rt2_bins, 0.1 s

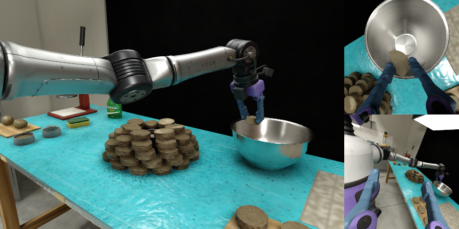R 356 -69 424, -39 92 -7, 92 39 1, 100. L 663 621 179, 35 20 -92, 51 -86 0, 35. Camera 311 -45 385, 14 95 -28, 99 -15 1

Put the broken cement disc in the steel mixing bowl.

0 128 128 128 128 128 128 0 132 125 128 128 128 128 255
